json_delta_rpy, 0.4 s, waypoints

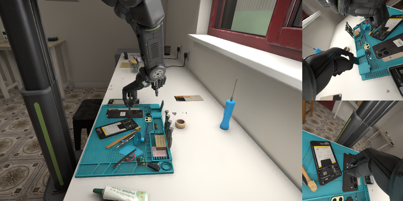R 279 -226 835, -3 0 -100, -77 64 3, 3, tips 13 32 105, 21 47 105, 5 47 106, -8 35 52, -18 33 47. L 421 -119 842, -6 0 -100, -13 99 1, 0, tips 28 -65 79, 24 -89 104, 5 -33 54, -8 -32 49, -18 -31 46. Base. Camera 190 -866 1180, 24 86 -45, 96 -26 2

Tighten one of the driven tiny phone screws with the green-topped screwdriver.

{"right": {"position": {"x": 1.9, "y": 1.9, "z": -0.2}, "rotation": {"roll": -0.6, "pitch": 0.2, "yaw": 43.0}, "grip": 0.00, "thumb": {"thumb_x": -0.4, "thumb_y": 4.1, "thumb_z": -1.1}, "index": {"index_x": -0.4, "index_y": -2.1, "index_z": 0.3}, "middle": {"middle_x": -0.1, "middle_y": -1.4, "middle_z": -0.4}, "ring": {"ring_x": 0.0, "ring_y": 0.1, "ring_z": -0.1}, "little": {"little_x": 0.2, "little_y": 0.0, "little_z": -0.1}}, "left": {"position": {"x": -0.3, "y": -0.2, "z": 0.0}, "rotation": {"roll": 0.1, "pitch": 0.0, "yaw": -0.1}, "thumb": {"thumb_x": 0.1, "thumb_y": -0.1, "thumb_z": -0.2}, "index": {"index_x": 0.4, "index_y": -3.2, "index_z": -1.9}, "middle": {"middle_x": 0.0, "middle_y": 0.0, "middle_z": -0.1}, "ring": {"ring_x": 0.0, "ring_y": 0.0, "ring_z": -0.1}, "little": {"little_x": 0.2, "little_y": 0.0, "little_z": -0.1}}, "base": {"forward": -0.2, "left": 0.0, "turn_left": 0.0}}
